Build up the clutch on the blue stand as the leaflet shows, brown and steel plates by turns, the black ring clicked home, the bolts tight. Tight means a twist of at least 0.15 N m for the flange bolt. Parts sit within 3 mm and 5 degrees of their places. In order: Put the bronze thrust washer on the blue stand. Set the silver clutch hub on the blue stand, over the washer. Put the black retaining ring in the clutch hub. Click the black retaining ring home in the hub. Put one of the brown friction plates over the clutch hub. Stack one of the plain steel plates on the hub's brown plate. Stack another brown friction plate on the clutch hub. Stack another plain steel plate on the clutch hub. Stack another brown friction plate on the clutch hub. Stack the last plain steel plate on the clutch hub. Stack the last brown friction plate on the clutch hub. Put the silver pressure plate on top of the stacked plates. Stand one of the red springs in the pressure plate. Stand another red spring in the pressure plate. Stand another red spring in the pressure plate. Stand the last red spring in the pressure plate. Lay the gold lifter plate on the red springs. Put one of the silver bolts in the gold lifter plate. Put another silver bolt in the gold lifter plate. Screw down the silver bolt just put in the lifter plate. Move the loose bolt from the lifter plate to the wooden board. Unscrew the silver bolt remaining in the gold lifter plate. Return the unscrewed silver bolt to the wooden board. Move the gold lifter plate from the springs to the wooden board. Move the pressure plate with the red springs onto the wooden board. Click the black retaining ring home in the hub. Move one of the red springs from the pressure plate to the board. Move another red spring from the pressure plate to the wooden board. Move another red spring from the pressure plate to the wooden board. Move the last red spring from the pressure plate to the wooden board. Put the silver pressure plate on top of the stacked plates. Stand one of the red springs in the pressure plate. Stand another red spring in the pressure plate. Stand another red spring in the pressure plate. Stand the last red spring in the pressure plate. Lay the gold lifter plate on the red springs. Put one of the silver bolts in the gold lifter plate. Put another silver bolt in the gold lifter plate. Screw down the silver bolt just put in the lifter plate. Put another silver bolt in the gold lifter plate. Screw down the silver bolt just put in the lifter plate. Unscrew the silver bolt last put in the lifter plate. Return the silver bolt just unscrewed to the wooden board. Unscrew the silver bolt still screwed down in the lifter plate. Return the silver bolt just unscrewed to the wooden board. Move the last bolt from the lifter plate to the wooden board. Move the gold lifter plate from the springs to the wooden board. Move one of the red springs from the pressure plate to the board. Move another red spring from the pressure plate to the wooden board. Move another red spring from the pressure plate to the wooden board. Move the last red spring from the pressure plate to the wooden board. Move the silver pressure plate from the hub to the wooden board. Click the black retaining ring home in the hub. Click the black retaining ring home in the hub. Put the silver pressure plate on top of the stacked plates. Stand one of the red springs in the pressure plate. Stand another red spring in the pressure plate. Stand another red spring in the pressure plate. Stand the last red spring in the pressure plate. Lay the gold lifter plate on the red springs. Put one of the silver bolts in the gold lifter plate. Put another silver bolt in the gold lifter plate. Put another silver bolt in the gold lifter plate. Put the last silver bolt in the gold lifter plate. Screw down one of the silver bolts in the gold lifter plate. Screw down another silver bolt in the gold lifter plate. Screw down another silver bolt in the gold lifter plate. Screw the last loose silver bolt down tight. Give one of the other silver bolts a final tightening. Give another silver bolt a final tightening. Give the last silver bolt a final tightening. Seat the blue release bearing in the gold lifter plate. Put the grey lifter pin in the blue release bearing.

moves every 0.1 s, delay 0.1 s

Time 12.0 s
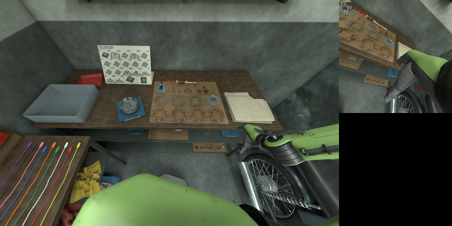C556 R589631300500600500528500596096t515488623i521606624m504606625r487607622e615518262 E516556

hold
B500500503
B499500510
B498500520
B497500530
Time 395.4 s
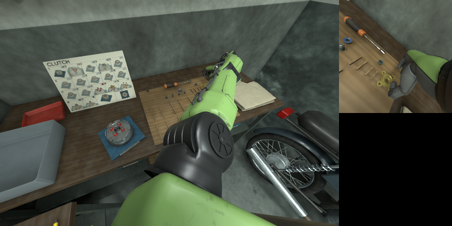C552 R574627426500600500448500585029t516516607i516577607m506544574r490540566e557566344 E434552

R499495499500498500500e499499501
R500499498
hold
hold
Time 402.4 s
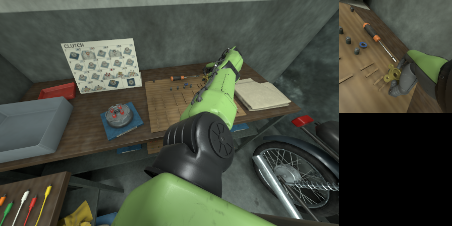C552 R573623426500600500445500584024t516520607i516573608m506545563r490542556e555565346 E434552

R499499500
hold
hold
hold
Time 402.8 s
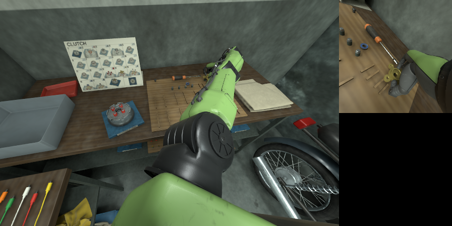C552 R574623426500600500445500584024t516520607i516573608m506545563r490542556e556565345 E434552

hold
hold
R488497501499496501500
R475494503499492501500
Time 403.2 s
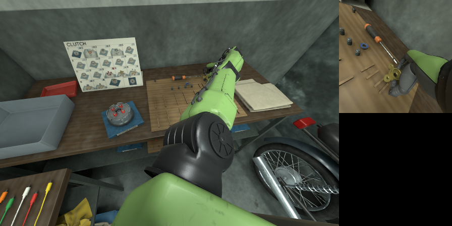C552 R574623426500600500445500583024t516520607i516573608m506545563r490542556e556565345 E434552

R462492505498488501500
R453491504498485502500
R449491503498484502500
R448492501498484502500
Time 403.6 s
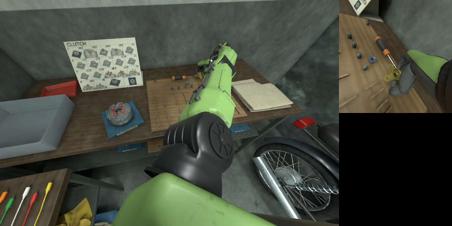C552 R556620428498600497430501571024t516520607i516573608m506545563r490542556e552562347 E434552

R448494499498484502500
R448496497498485502500
R447497495498485502500
R447498493499485502500
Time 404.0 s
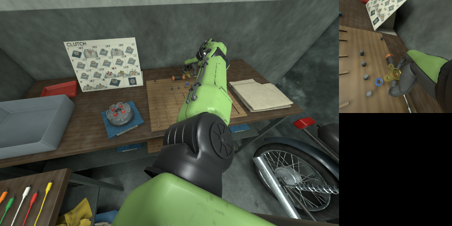C552 R533618427497600493415501553024t516520607i516573608m506545563r490542556e545556351 E434552

R448499491499486502500
R449499488499486502500
R449499486499486502500
R449499484499487502500
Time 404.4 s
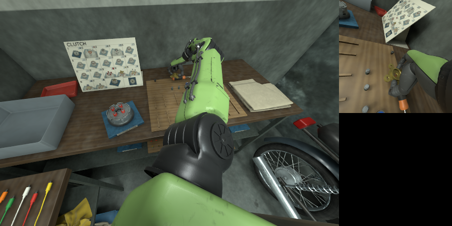C552 R511618423496600491406499533024t516520607i516573608m506545563r490542556e538551353 E434552

R450499481499487502500
R451498479499487502500
R452496477500488502500
R454496475500488502500
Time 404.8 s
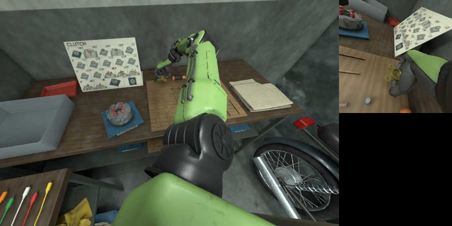C552 R489617414496599489401498514024t516520607i516573608m506545563r490542556e532545354 E434552

R455495473500488501500
R456494470500489501500
R458494468500489502500
R460493466500489502500
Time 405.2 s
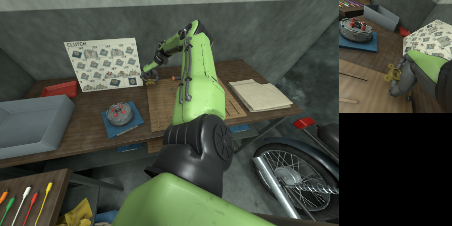C552 R469616402497599489400496497024t516520607i516573608m506545563r490542556e525539354 E434552

R462492464500489501500
R463492463500489501500
R465491460500490502500
R468490458500491502500
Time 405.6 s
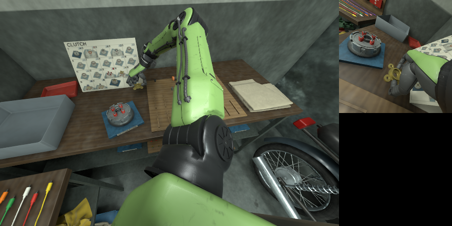C552 R453612386497599489402495480024t516520607i516573608m506545563r490542556e519531353 E434552

R472490456501491501500
R475491454502491501500
R477491452502491501500
R482493451503491501500
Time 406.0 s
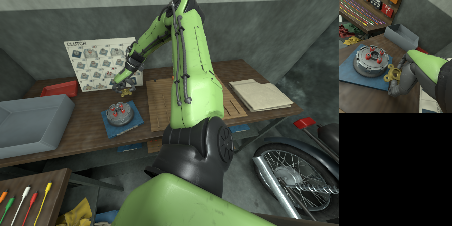C552 R440609367498599490406495467024t516520607i516573608m506545563r490542556e514523351 E434552

R487498454503492501500
R493503459503494501500
R497506468503495501500
R500506478503497500500
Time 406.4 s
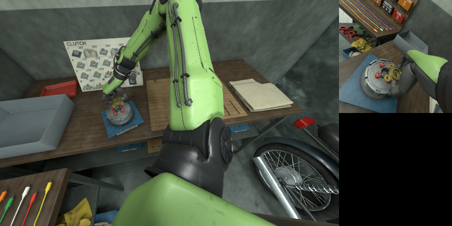C552 R435608349498600495410496456024t516520607i516573608m506545563r490542556e510516348 E434552

R501505487502498500500
R501504492
hold
hold
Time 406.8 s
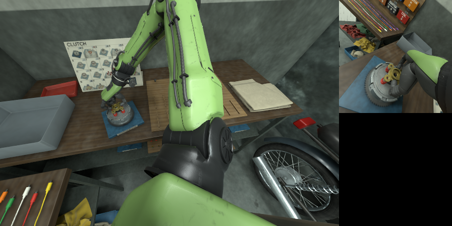C552 R435611343498600498411497454024t516520607i516573608m506545563r490542556e509514347 E434552

R500499500
hold
R500500499501500500500
hold
hold
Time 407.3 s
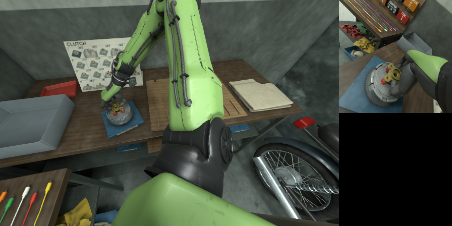C552 R435611343498600498411497454024t516520607i516573608m506545563r490542556e509514347 E434552

hold
R501500500500500501500t501505499i501494497r499501500
R502501500
R501501500501500501500
R500500500
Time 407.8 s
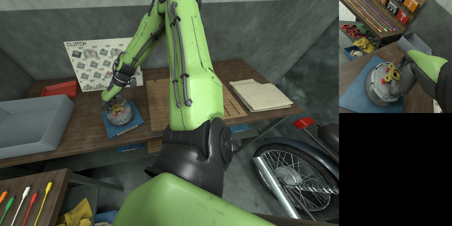C552 R436612343497600498411496454024t517520607i517573608m506545563r489543556e509515347 E434552

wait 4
R500500500
R500501500
R500503500e501504500
R500503499e501506500
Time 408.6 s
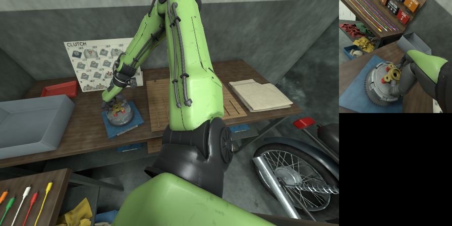C552 R436612344496600499411496454024t517520607i517573608m506545563r489543556e509515348 E434552

R500502499e501505500
R500501500e500503500
hold
hold
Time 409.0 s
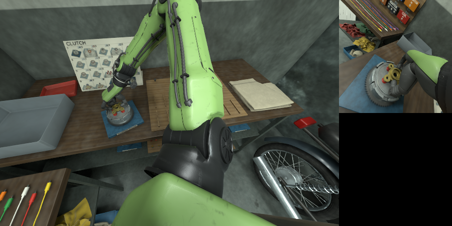C552 R436612344496600499411496454024t517520607i517573608m506545563r489543556e510515348 E434552

hold
Rt500503499i501497499
Rt500501500i500499500
Rt500498500i500501500
Rt499497500i499503500
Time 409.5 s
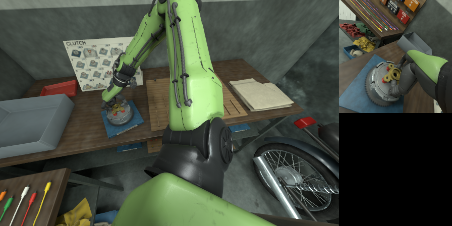C552 R436612344496600499411496454024t517520607i517573608m506545563r489543556e509515348 E434552

Rt499495501i499504500
Rt500497500i500504500m500499504r500499504
Rt500499500m500498507r500499505
Rm500498508r501499505
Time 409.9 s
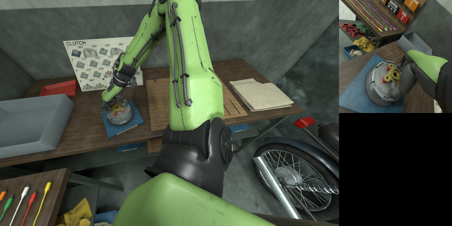C552 R436612344496600499411496454030t516516607i516577608m506544565r489542558e510515348 E434552

Rm500500506r501499505
Rm500501504r500499505
Rr500499504
Rm500500502
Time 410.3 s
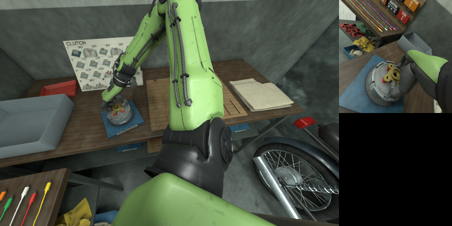C552 R436612344496600499411496454029t516516607i516578608m506544573r490541564e510516348 E434552

hold
R500498499
R500494499
R500489500e501490500
R500483500e501484500
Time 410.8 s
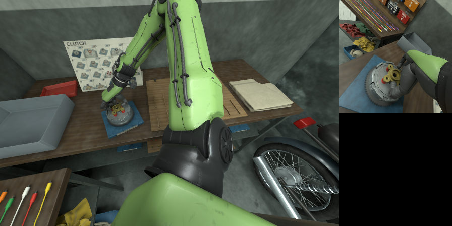C552 R436612343496600499411496454029t516516607i516578608m506543574r490541566e509515348 E434552

R500477500e501479500
R501472499e501476499
R501471499e501476499
R501473500500500500500e501477500
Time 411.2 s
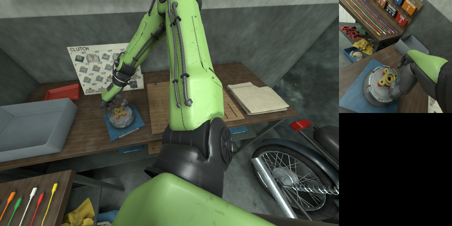C552 R435611343496600498412496453029t516516607i516578608m506543574r490541566e510515347 E434552

R501477500e501478500
R502477500e500478500
R501478500e500478500
R501477500e500478500
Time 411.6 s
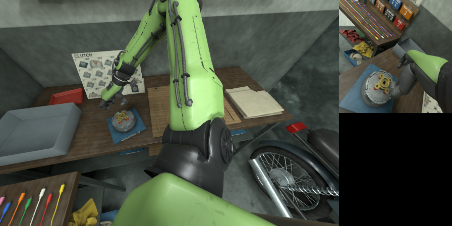C552 R435610343496600497412495453029t516516607i516578608m506543574r490541566e510515347 E434552

R501476499e500477500
R501476500e500477500
R501477500e500478500
R501479500e500478500
